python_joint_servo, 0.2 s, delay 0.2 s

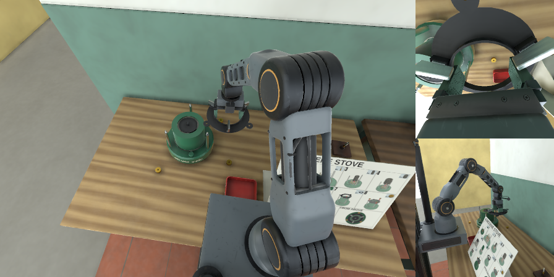R joints -21 35 98 0 48 16, 506 174 217, -1 0 -100, 9 -100 0, 88. Torso joints 587. Base. Head 9 58. Camera 8 178 820, 52 8 -85, 16 -99 0
arm.servo_j([-0.371, 0.609, 1.708, -0.001, 0.833, 0.277])
arm.gripper.move(0.088)
torso.move(0.587)
base.move(0.000, 0.000, 0.000)
head.move(0.160, 1.019)

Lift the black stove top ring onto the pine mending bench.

arm.servo_j([-0.224, 0.731, 1.724, -0.004, 0.694, 0.132])
arm.gripper.move(0.094)
